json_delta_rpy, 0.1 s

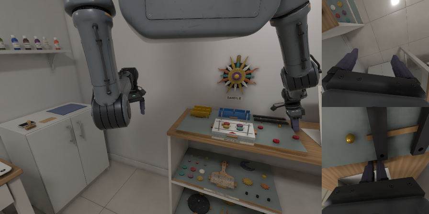R 305 -708 16, -14 -24 -96, 87 -50 0, 12. L 359 200 148, 0 0 -100, -50 87 0, 94. Base. Camera -425 118 456, 94 -8 -33, -9 -99 -4

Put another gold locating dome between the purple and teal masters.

{"right": {"grip": 0.00}}
